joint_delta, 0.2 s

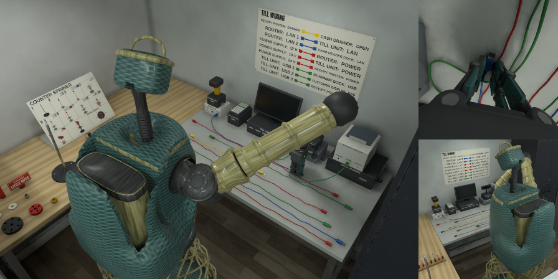R joints 126 37 16 109 -70 -38 139, 682 -355 23, 0 -2 -100, -99 11 0, 20. Torso joints 679. Base. Camera -584 -715 1314, 62 44 -65, 56 -83 -3

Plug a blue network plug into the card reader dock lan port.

R495493502499502505506500 B500500500
